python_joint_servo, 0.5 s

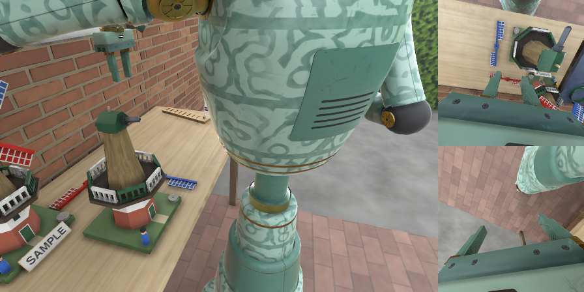R joints -37 -1 18 133 150 119 126, 133 -320 959, -1 0 -100, 0 100 0, 110. L joints 46 72 -42 127 128 -126 139, 330 338 1207, -1 -1 -100, -72 69 0, 42. Torso joints 547. Base. Camera -465 360 1402, 79 -33 -51, -39 -92 -1
right.servo_j([-0.646, -0.010, 0.311, 2.319, 2.614, 2.085, 2.197])
right.gripper.move(0.110)
left.servo_j([0.811, 1.259, -0.741, 2.214, 2.227, -2.198, 2.431])
left.gripper.move(0.042)
torso.move(0.547)
base.move(0.000, 0.000, 0.000)

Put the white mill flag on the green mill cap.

right.servo_j([-0.646, -0.010, 0.310, 2.320, 2.612, 2.086, 2.198])
left.servo_j([0.810, 1.260, -0.740, 2.213, 2.226, -2.196, 2.428])
base.move(0.069, -0.031, -0.071)
